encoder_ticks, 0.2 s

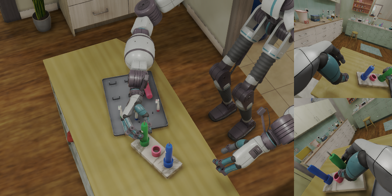R joints 95 13 -74 69 57 -18 85, 926 254 103, 1 93 -38, 100 -2 -1, 23, tips 21 35 153, 30 78 155, 6 80 154. L joints 63 59 -2 83 77 -68 33, 809 584 231, 27 -61 -74, -92 -39 -1, 39, tips 21 -28 153, 30 -87 154, 6 -87 154. Torso joints 410. Camera 1483 1081 1537, -36 -52 -77, -81 58 -1
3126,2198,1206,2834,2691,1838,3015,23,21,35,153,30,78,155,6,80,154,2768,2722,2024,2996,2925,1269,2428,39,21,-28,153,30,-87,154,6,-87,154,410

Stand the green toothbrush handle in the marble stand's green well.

3126,2200,1205,2835,2693,1839,3013,23,21,34,153,30,79,155,6,81,154,2756,2723,2013,3039,2901,1274,2439,39,21,-28,153,30,-87,154,6,-88,154,410
